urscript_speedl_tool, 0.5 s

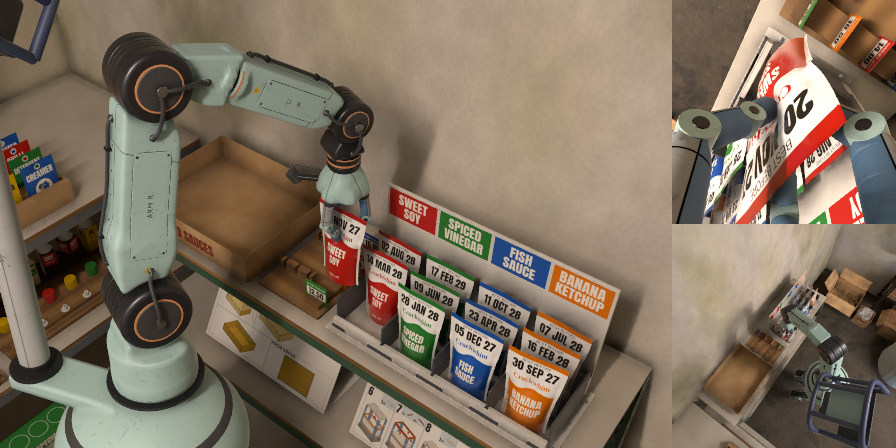R 4 905 1061, -3 100 -1, 63 2 78, 10, tips 0 -13 147, 10 7 146, -11 7 146. Base. Camera 1146, 0 64 77, 100 1 0

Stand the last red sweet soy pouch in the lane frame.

speedl(in_tool([-0.114, 0.004, 0.116, 0.01, 0.00, 0.00]), a=5)
rq_move(255)
set_thumb([0.000, 0.000, 0.000])
set_index([0.000, 0.000, 0.000])
set_middle([0.000, 0.000, 0.000])
set_base([0.000, 0.000, 0.000])
